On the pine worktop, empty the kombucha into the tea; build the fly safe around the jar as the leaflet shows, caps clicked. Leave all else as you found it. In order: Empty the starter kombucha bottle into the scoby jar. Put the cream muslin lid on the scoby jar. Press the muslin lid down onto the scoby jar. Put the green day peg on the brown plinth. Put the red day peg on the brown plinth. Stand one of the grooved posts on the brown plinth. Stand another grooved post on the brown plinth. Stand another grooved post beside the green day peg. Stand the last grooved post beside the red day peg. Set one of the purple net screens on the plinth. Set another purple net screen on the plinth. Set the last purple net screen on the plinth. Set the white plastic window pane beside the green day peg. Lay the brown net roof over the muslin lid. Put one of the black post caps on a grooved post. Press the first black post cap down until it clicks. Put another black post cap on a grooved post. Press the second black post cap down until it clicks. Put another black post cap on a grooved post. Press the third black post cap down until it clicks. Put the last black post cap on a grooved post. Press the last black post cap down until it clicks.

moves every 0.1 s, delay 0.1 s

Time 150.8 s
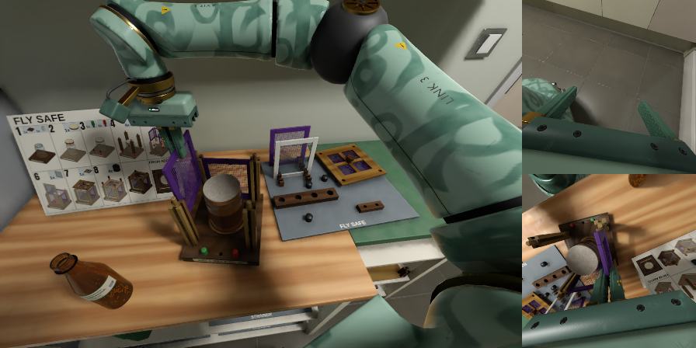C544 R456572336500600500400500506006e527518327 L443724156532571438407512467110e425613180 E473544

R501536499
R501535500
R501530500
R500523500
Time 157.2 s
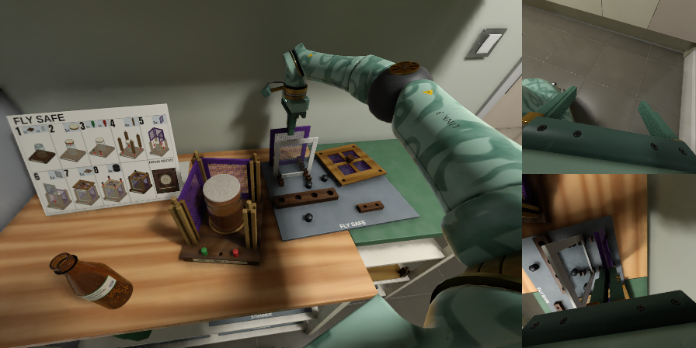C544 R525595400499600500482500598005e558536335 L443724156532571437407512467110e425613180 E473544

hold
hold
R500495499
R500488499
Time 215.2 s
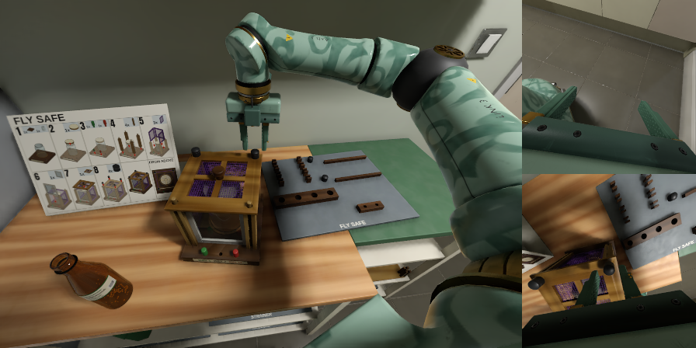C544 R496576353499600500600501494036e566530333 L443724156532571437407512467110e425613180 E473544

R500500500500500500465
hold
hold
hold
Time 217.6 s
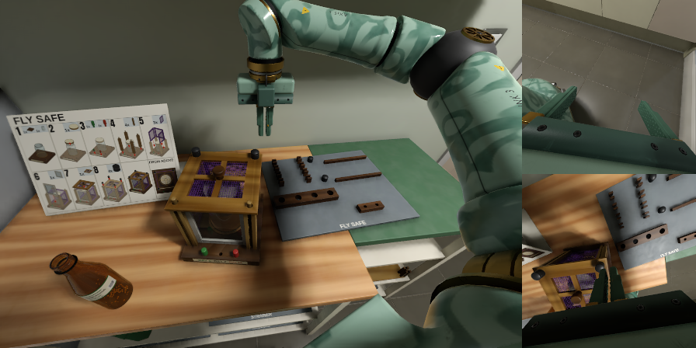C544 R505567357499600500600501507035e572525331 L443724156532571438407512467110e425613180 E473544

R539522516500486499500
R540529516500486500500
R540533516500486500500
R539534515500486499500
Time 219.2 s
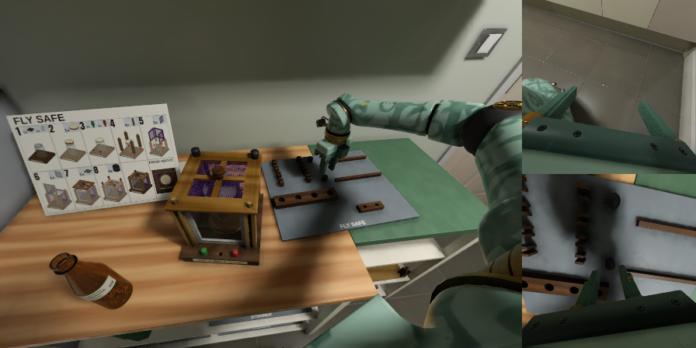C544 R557621377501600499584500554035e598546321 L443724156532571438407512467110e425613180 E473544

hold
R500501500
hold
hold
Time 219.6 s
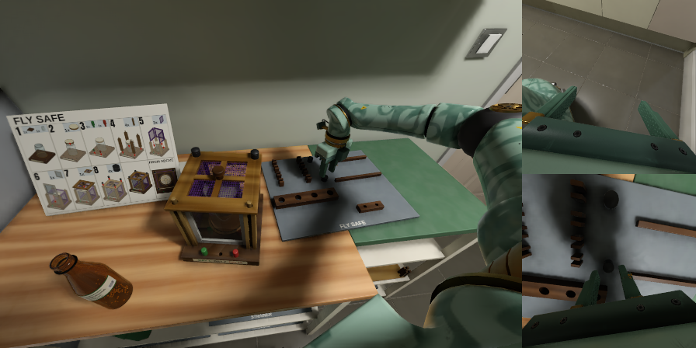C544 R557622378501600499584500554035e598547321 L443724156532571438407512467110e425613180 E473544

hold
R499503499500500501500
R499507499
R500513499501500501500
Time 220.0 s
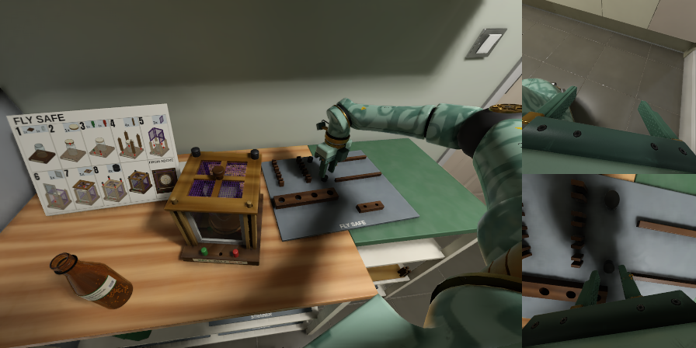C544 R557623377500600499584500554035e598548321 L443724156532571438407512467110e425613180 E473544

R500516500501500501500
R500514500
R499508500
R499504499
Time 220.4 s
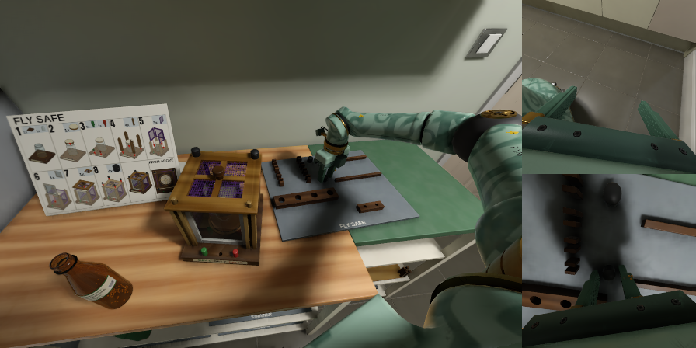C544 R557629377499600500584501554035e597550322 L443724156532571437407512467110e425613180 E473544

hold
hold
R501499500500500500465
hold
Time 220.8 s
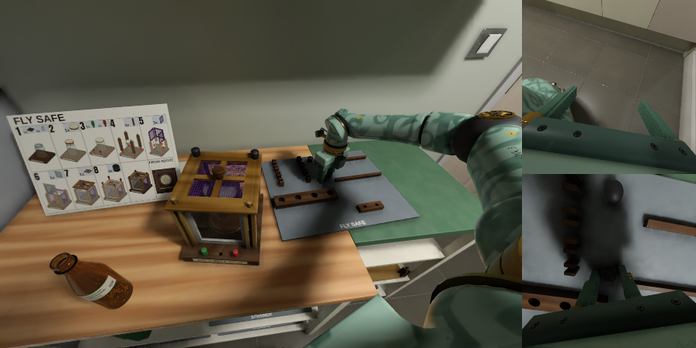C544 R557629377499600500584501554021e597550322 L443724156532571437407512467110e425613180 E473544

hold
hold
hold
hold
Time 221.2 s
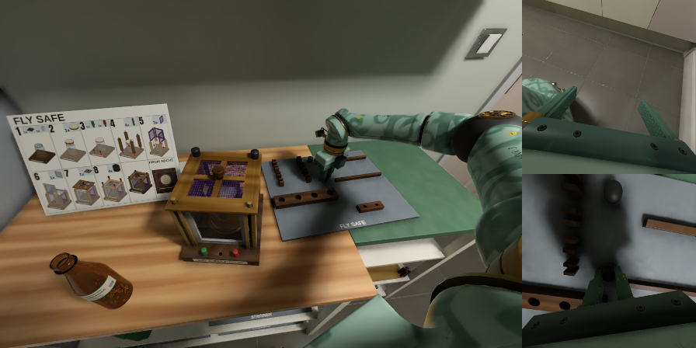C544 R557629377499600500584501554021e597550322 L443724156532571437407512467110e425613180 E473544

R500495500
R499488499
R494481496
R487476492
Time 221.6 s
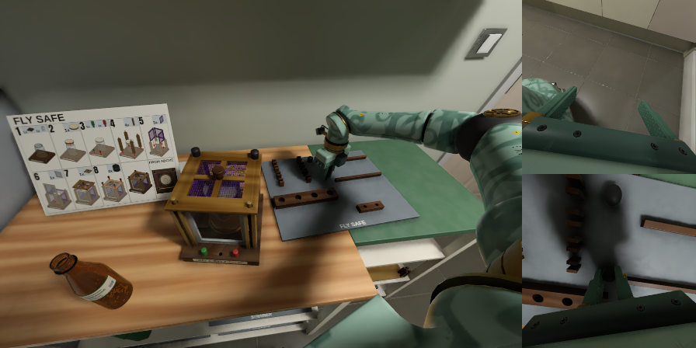C544 R556625377499600500584501554021e598548321 L443724156532571437407512467110e425613180 E473544

R477469486
R469465481
R465465478500499500500e496485503
R462466476
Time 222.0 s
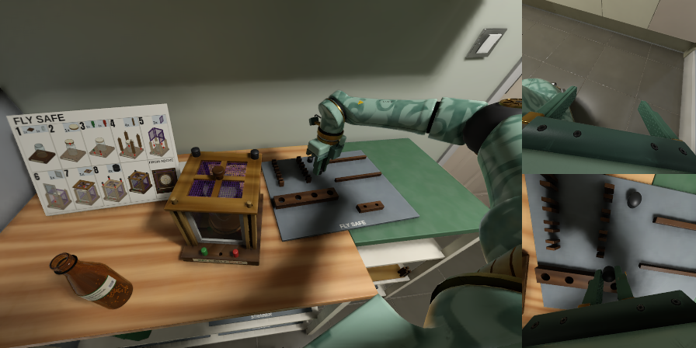C544 R546613371499600501584500554021e598545321 L443724156532571437407512467110e425613180 E473544

R461466475499499500500
R461466475499498500500
R461466475
R460467474500498501500
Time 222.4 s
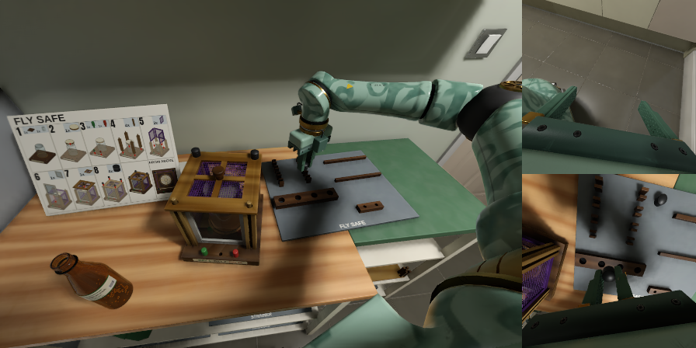C544 R528597359499600501583500556021e592538325 L443725156532571438407512467110e426614181 E473544

R460468473499498501500
R460468473499498500500
R460469473500497500500
R459471472500497500500
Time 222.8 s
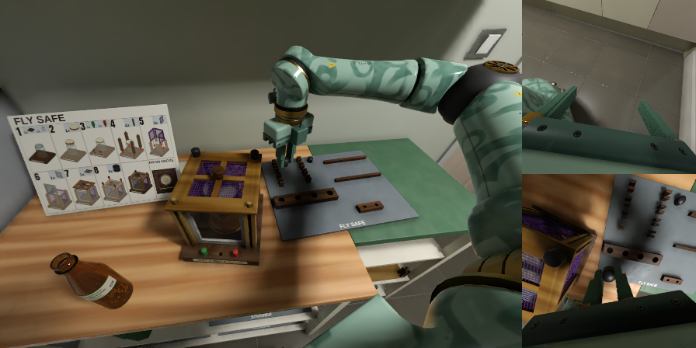C544 R511584348499600501581500559021e581532329 L443725156532571437407512467110e426614181 E473544

R459474472499497500500
R457476472499497500500
R455479472
R454482471500498500500
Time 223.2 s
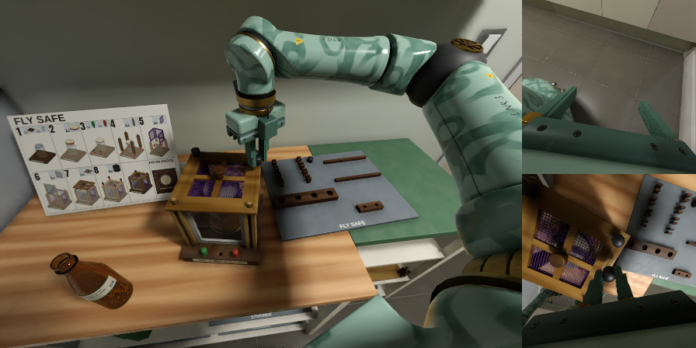C544 R493574336500600500578500562021e565526333 L443725156532571437407512467110e426614181 E473544

R454484471500498501500
R454487471500498501500
R454490472500498501500
R454492474
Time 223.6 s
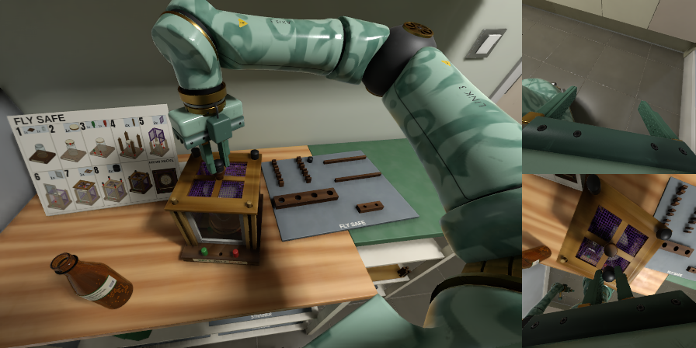C544 R473568324500600500576500565021e545522332 L443725156532571437407512467110e426614181 E473544

R459497477500498501500
R466503481
R476508488
R485511493
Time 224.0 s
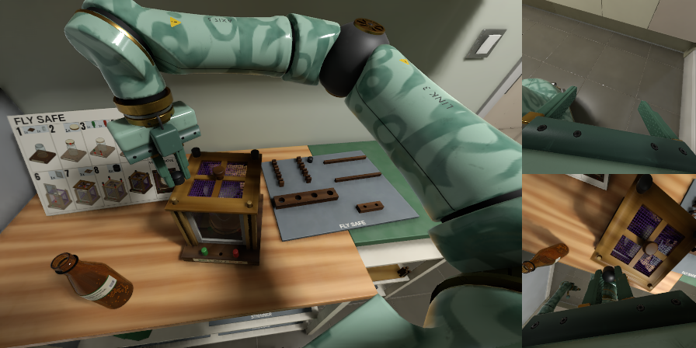C544 R458569316499600500575501566021e530522329 L443725156532571438407512467110e426614181 E473544

R493511497
R498508499
R500504500
hold
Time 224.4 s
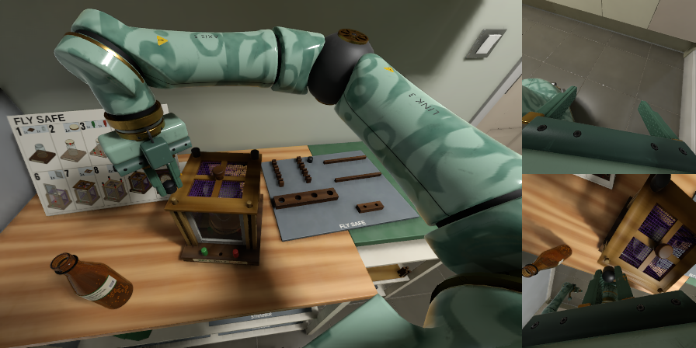C544 R456572315499600499575501566021e528525329 L443725156532571438407512467110e426614181 E473544

hold
hold
hold
hold
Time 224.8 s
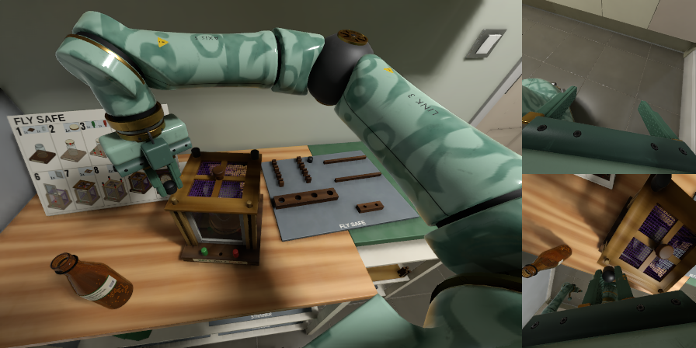C544 R456572315499600500575501566021e528525329 L443725156532571437407512467110e426614181 E473544

hold
R499504501
R498509501
R496514501
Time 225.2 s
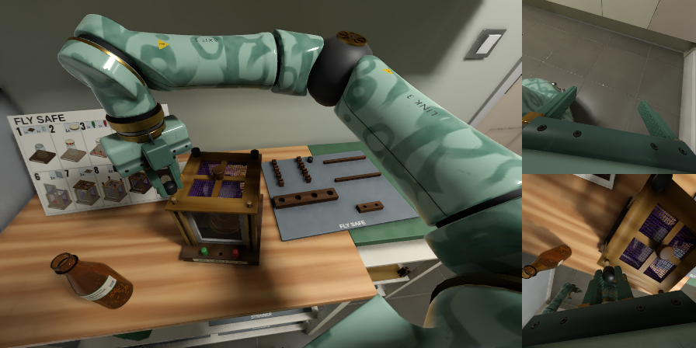C544 R456574316499600499575501566021e527526329 L443725156532571438407512467110e426614181 E473544

R496515502
R498512501
R499507500
R500505500
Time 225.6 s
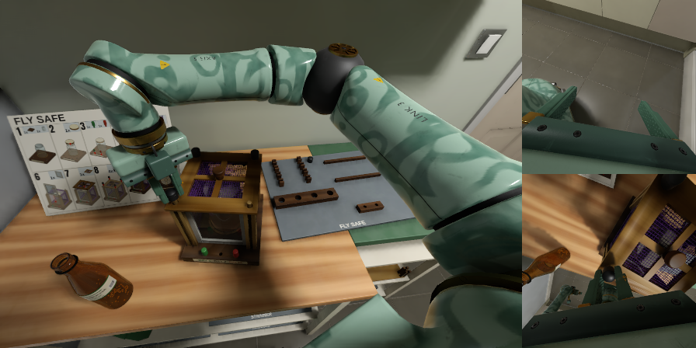C544 R455579316499600499575501566021e526529329 L443725156532571438407512467110e426614181 E473544

R500505500
hold
hold
hold
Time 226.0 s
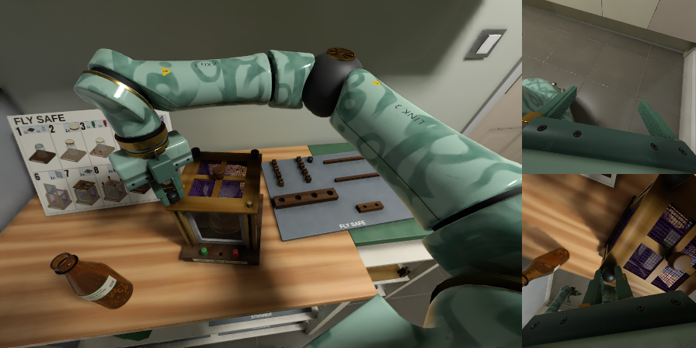C544 R454581317499600499575501566021e526530329 L443725156532571437407512467110e426614181 E473544

R500502499
R500504500500500500514
hold
hold
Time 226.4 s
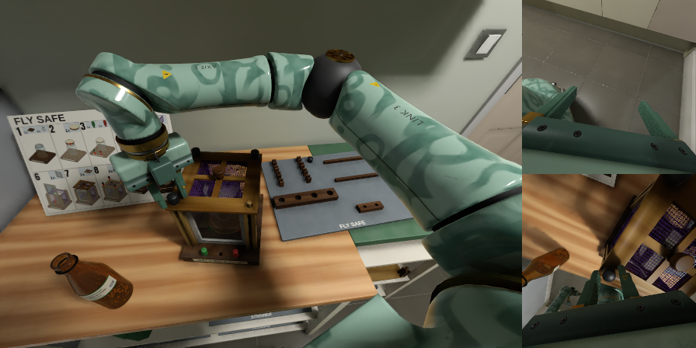C544 R454582317499600499575501566035e526531329 L443725156532571437407512467110e426614181 E473544

hold
hold
R500494499
R500489499
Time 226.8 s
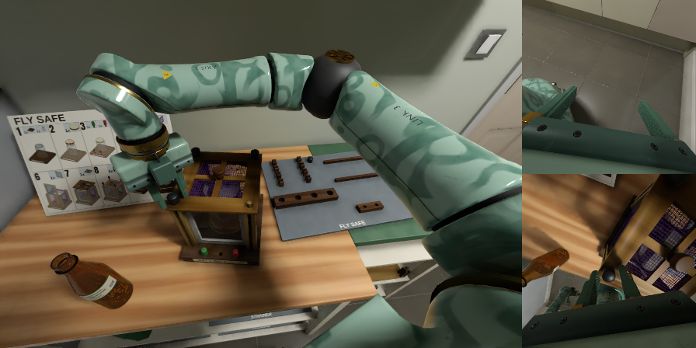C544 R454581317499600499575501566035e526530329 L443725156532571437407512467110e426614181 E473544

R501486499
R501487500
R500492500
hold
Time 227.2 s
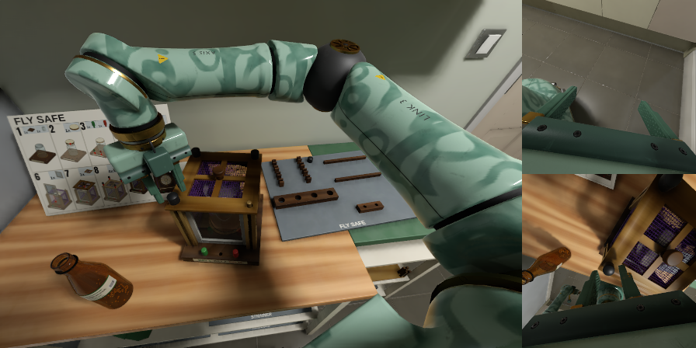C544 R454576316499600499575501566035e526527329 L443725156532571437407512467110e426614181 E473544

hold
R501499500500500500465
hold
hold
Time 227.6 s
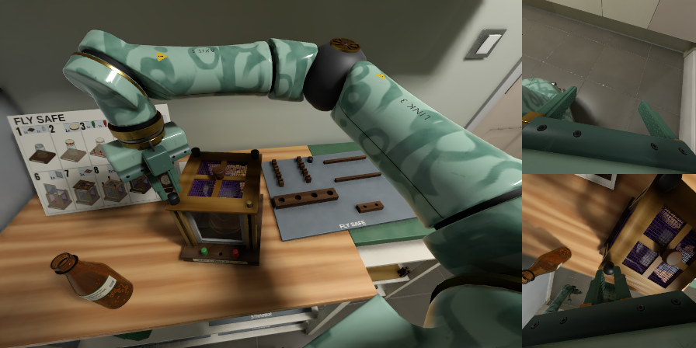C544 R455576316499600499575501566000e526527329 L443725156532571438407512467110e426614181 E473544

hold
R500500500
R500503500
R500507499
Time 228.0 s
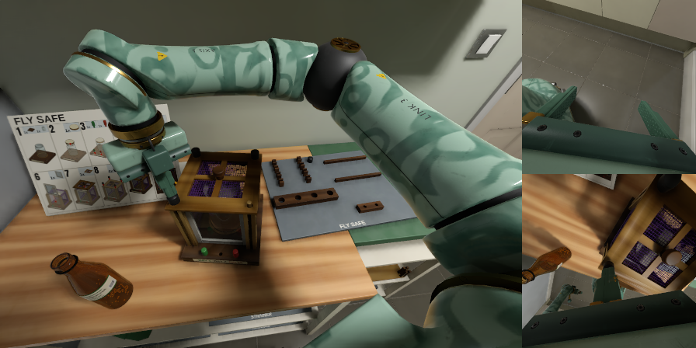C544 R455577317499600499575501566000e526527329 L443725156532571438407512467110e426614181 E473544

R500509499
R500510499
R500514500
R501517500
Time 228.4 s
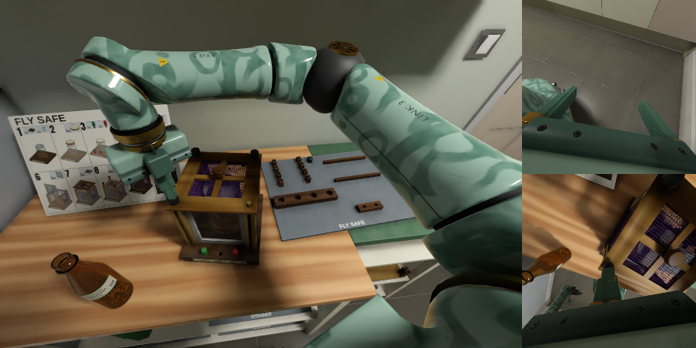C544 R454578317498600500575501566000e526528329 L442725156532571438407512467110e425614181 E473544

R501517500
hold
hold
R500512500
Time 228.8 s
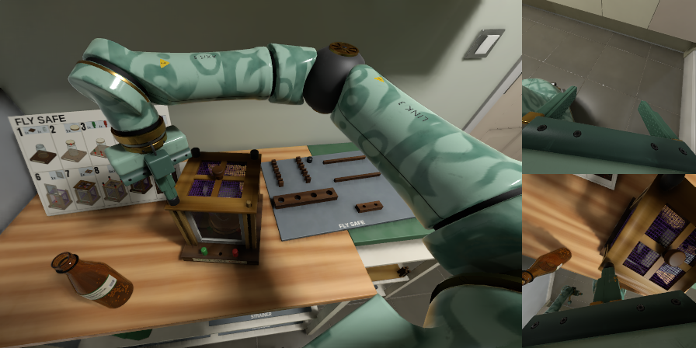C544 R454578317498600500575501566000e526528330 L442725156532571438407512467110e425614181 E473544

R500505500
R500494500
R501482500
R503474503
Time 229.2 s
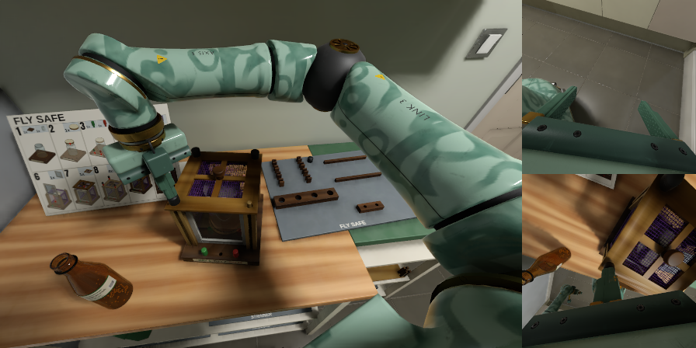C544 R455575316499600499575501566000e526526328 L443725156532571437407512467110e426614180 E473544

R507475507501502500535
R515481518502505500500
R523485529503507500500
R530490537503509501500
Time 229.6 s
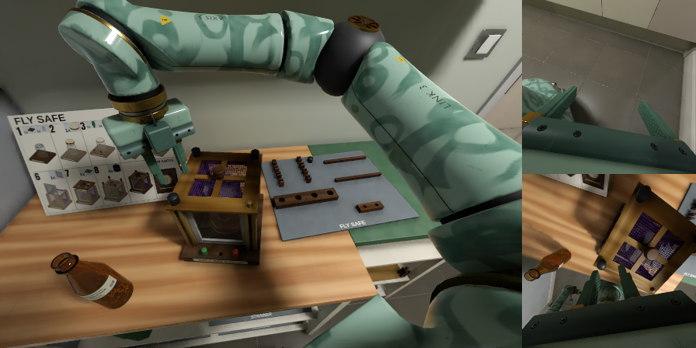C544 R460566323499600502579500561035e533520329 L443725156532571438407512467110e426614181 E473544

R534496541503510501500
R536503543503510500500
R536509542503509500500
R535513540504508501500
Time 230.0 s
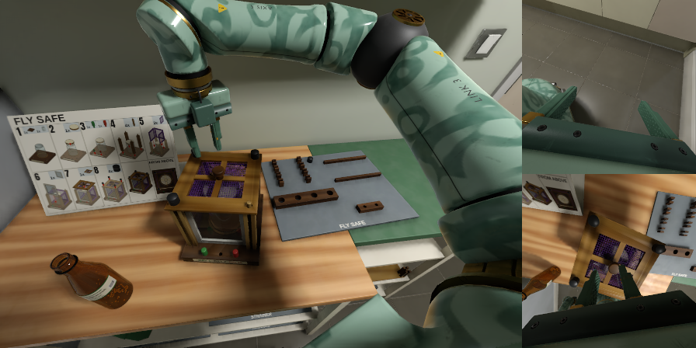C544 R473566339498600506586499551035e544520331 L443725156532571438407512467110e426614181 E473544

R535516539503507501500
R535519539503507501500
R536522539503507500500
R536523537502506500500
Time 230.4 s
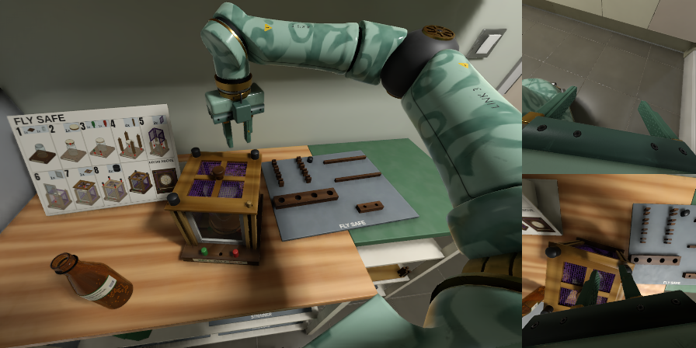C544 R490575358498599511592498540035e561526333 L443725156532571438407512467110e426614181 E473544

R535523535502505501500
R536524534502505501500
R536525533503505501500
R537526531502505501500
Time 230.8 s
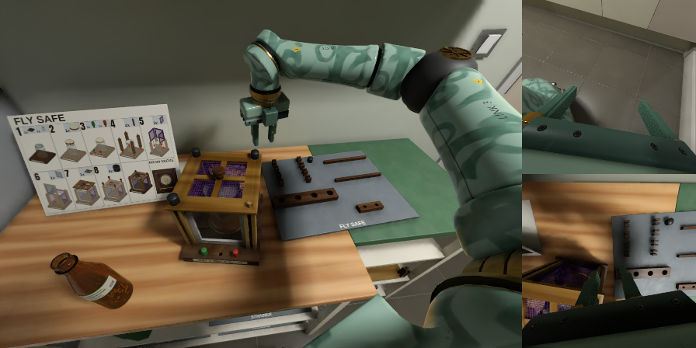C544 R505585373497599514594498533035e572532332 L443725156532571438407512467110e426614181 E473544

R538527529502505501500
R538528529502504501500
R538528529502504500500
R538528527502504500500
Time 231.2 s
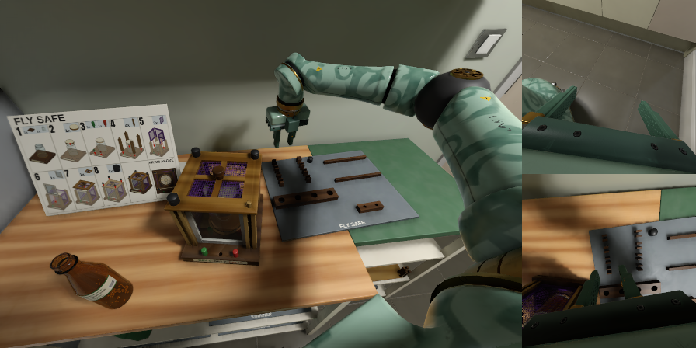C544 R521597385497599516596499527035e579539331 L443725156532571438407512467110e426614181 E473544

R538529526502504501500
R538530526501503501500
R536529525501503501500
R533527523502503501500
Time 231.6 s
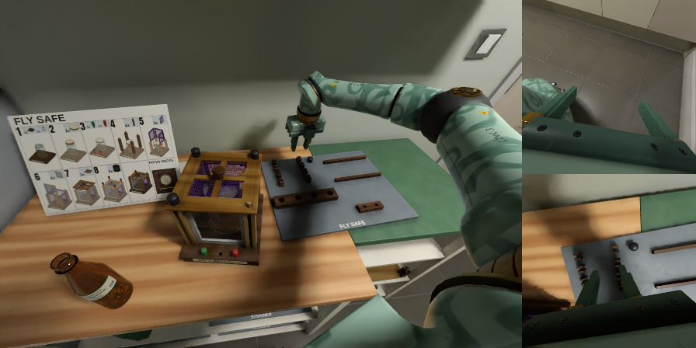C544 R537610396496598517598500522035e583545329 L443725156532571438407512467110e426614181 E473544

R529525520502503500500
R523521515
R517518511501501500500
R509513507
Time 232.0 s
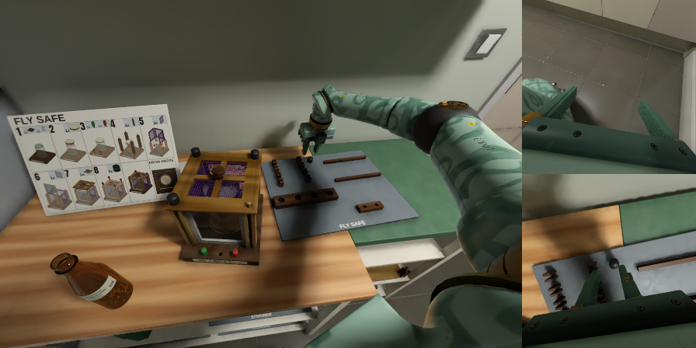C544 R548619403497598519598500519035e582550329 L443725156532571437407512467110e426614180 E473544

R504508504
hold
R501500500
hold
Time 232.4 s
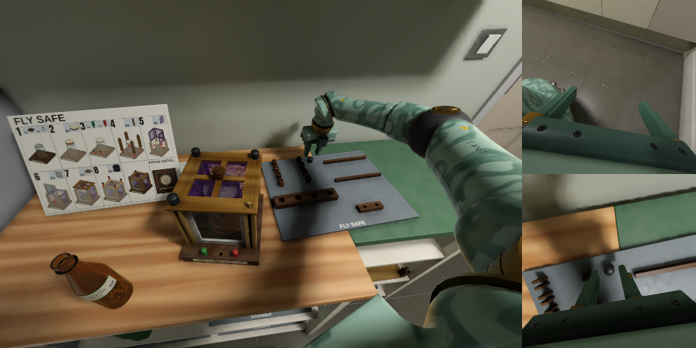C544 R549622404497598519598500518035e581552329 L443725156532571437407512467110e426614181 E473544

hold
hold
R499503500501501501500
R499507500
